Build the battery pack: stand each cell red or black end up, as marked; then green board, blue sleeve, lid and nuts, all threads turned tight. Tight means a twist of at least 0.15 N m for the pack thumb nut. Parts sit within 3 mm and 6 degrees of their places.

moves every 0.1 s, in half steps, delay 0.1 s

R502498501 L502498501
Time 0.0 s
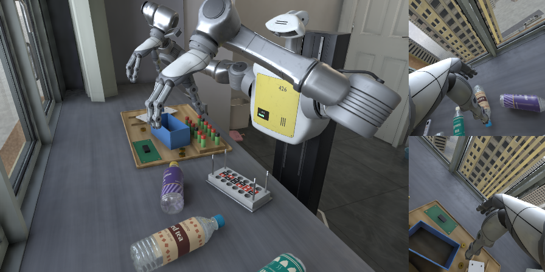C526 R444567511500600500419500441104t509490633i525612635m507613635r489613631e458560600 L484561393500600500581500559104t509510633i525388635m506387635r489387631e578548373

hold
Lr499511501
Lr499545493
R504498499 L504498499i501500500r500563468
Lr501552444
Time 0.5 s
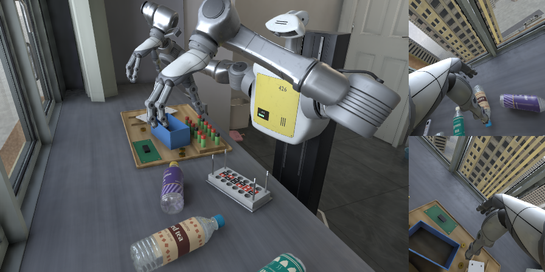C526 R444567511500600500419500441104t509490633i525612635m507613635r489613631e458560600 L484561393500600500581500559104t509510633i525388635m506387635r487420629e578548373

Lr502523451
hold
Lr500500492
hold
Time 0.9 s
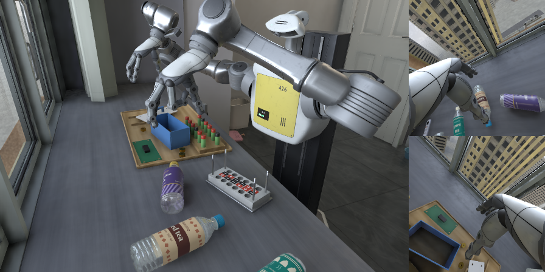C526 R444567511500600500419500441104t509490633i525612635m507613635r489613631e458560600 L484561393500600500581500559104t509510633i526388635m506387635r489457573e578548373

hold
Rr500489501
Rr499455493
Ri501500500r499437468
Rr500448443
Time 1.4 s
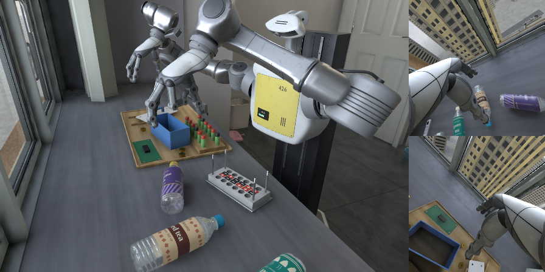C526 R444567511500600500419500441104t509490633i525612635m507613635r488580629e458560600 L484561393500600500581500559104t509510633i526388635m506387635r489457572e578548373

Rr500477450
Rr501496474
Rr501500492
Rr501500498
